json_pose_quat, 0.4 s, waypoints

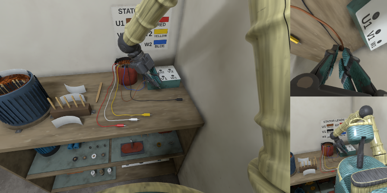R 687 -129 125, -11 -53 -84, 61 -71 37, 13. Camera 132 -10 549, 73 -9 -68, -12 -99 0
{"arm": {"position": [0.687, -0.129, 0.125], "rotation": [0.246, 0.913, 0.294, -0.139], "gripper": 0.013}}

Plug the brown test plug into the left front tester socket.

{"arm": {"position": [0.722, -0.133, 0.145], "rotation": [0.178, 0.974, 0.140, -0.006], "gripper": 0.000}}
